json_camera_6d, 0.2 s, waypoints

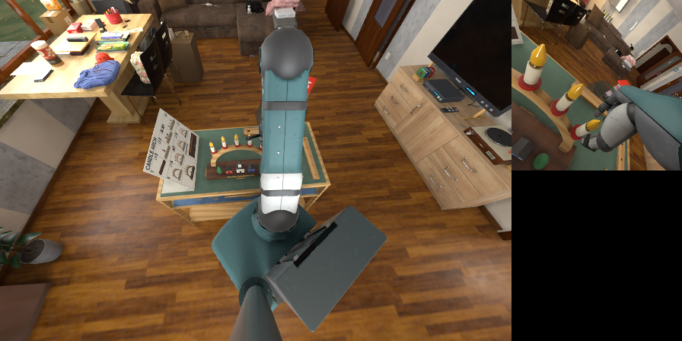R 35 -159 906, 1 50 87, -3 -87 50, 26, tips 15 19 125, 15 75 125, 6 44 74. Base. Camera 1709, 0 -50 -87
{"arm": {"position": [0.035, -0.159, 0.906], "rotation": [-0.999, 0.031, -0.007, -0.031, -0.868, 0.496], "gripper": 0.026, "thumb": [0.015, 0.019, 0.125], "index": [0.015, 0.075, 0.125], "middle": [0.006, 0.044, 0.074]}, "base": [0.000, 0.000, 0.000]}

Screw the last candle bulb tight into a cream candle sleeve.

{"arm": {"position": [0.035, -0.159, 0.906], "rotation": [-0.999, 0.031, -0.006, -0.030, -0.868, 0.496], "gripper": 0.025, "thumb": [0.015, 0.019, 0.125], "index": [0.015, 0.075, 0.125], "middle": [0.006, 0.044, 0.074]}, "base": [0.000, 0.000, 0.000]}
